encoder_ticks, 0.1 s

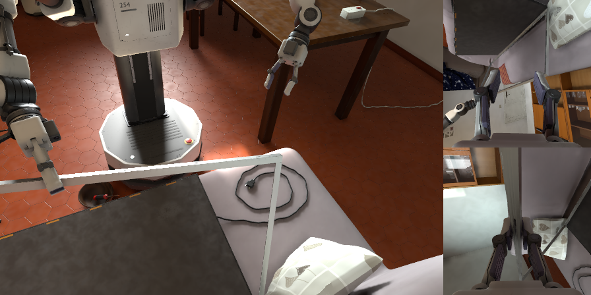R joints 134 19 79 -61 19 -54, 821 -366 961, 92 16 -37, -36 -9 -93, 13. L joints 144 20 93 48 -40 -112, 664 253 926, 44 -61 -66, 85 51 10, 53. Torso joints 469. Camera 1263 -254 1465, -59 33 -73, 43 90 7
3570,2265,2949,1359,2266,1428,13,3686,2281,3104,2588,1596,775,53,469

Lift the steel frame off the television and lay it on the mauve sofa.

3576,2267,2950,1360,2274,1428,7,3686,2282,3105,2588,1597,775,53,469
